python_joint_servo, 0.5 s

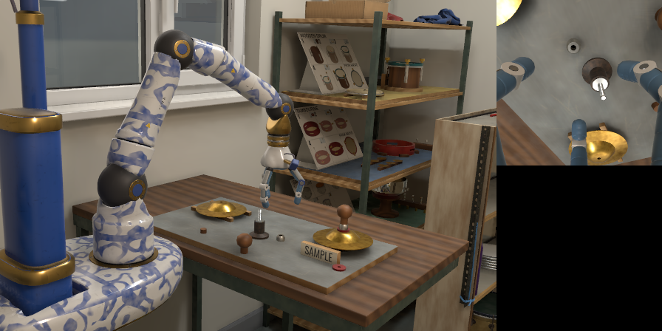R joints -1 20 -21 104 8 57 -150, 480 -125 994, 0 -1 -100, -59 81 0, 89, tips 0 -57 147, 43 25 147, -44 25 147. Torso joints 524. Base. Camera -712 -1019 1433, 75 62 -23, 65 -76 3
arm.servo_j([-0.016, 0.356, -0.372, 1.807, 0.145, 1.003, -2.611])
arm.gripper.move(0.089)
arm.move_thumb(0.000, -0.057, 0.147)
arm.move_index(0.043, 0.025, 0.147)
arm.move_middle(-0.044, 0.025, 0.147)
torso.move(0.524)
base.move(0.000, 0.000, 0.000)

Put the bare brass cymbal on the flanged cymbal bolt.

arm.servo_j([0.021, 0.403, -0.370, 1.805, 0.168, 0.967, -2.634])
arm.gripper.move(0.050)
arm.move_thumb(0.000, -0.039, 0.140)
arm.move_index(0.027, 0.016, 0.133)
arm.move_middle(-0.027, 0.016, 0.133)
